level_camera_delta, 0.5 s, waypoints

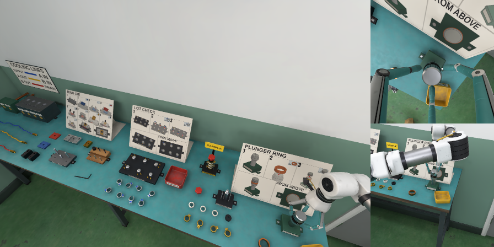R 516 877 308, -1 100 0, 95 0 -31, 60, tips 0 -37 199, 32 19 200, -31 18 199. Base. Camera 1012, 0 69 72, 100 1 0

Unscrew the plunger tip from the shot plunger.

R500500500499652500501t500500500i501500500m500501500 B501500500
